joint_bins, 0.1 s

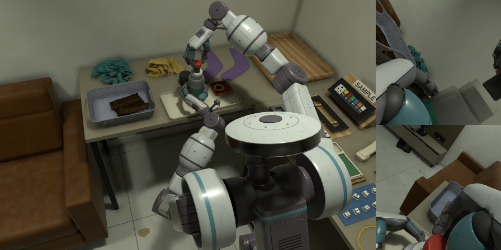R joints 129 20 -65 59 112 -96 -58, 855 -24 1069, 0 0 -100, -24 97 0, 36, tips 22 28 153, 30 85 155, 6 85 155. L joints 65 9 -41 110 -47 -70 143, 845 -19 919, 92 -40 0, -40 -92 -2, 78, tips 26 -10 154, 31 -109 155, 6 -108 154. Torso joints 275. Base. Camera -271 370 1890, 65 -20 -73, -28 -96 2

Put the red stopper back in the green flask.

127 129 125 129 130 131 127 46 128 128 128 128 128 128 128 128 128 128 128 128 128 128 128 128 136 128 128 128 128 128 128 128 128 128 128 128 128 128
